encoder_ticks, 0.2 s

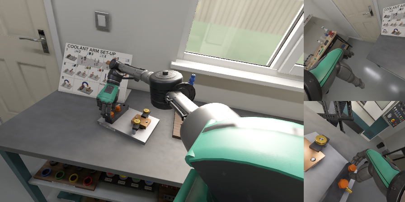R joints 96 43 -99 31 130 -102 -125, 553 -399 68, 0 1 -100, -41 91 1, 30, tips 15 24 125, 24 69 126, 6 69 125, -10 40 66, -22 40 59. L joints 121 -4 -48 55 50 -112 45, 556 -38 488, 0 0 -100, -100 0 0, 96, tips 15 12 123, 21 -106 124, 4 -106 125, -13 -107 122, -28 -104 102. Torso joints 199. Base. Head -53 26. Camera 136 -73 487, 45 -72 -53, -79 -60 14
3138,2532,921,2406,3522,882,629,30,15,24,125,24,69,126,6,69,125,-10,40,66,-22,40,59,3430,2004,1497,2672,2615,773,2555,96,15,12,123,21,-106,124,4,-106,125,-13,-107,122,-28,-104,102,199,0,0,2048,1441,2348

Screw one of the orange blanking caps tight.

3140,2514,915,2385,3507,866,610,30,15,24,125,23,69,126,6,69,125,-10,40,66,-22,40,59,3430,2003,1497,2672,2615,773,2555,96,15,12,123,21,-106,124,4,-106,125,-13,-107,122,-28,-104,102,199,0,0,2048,1441,2347
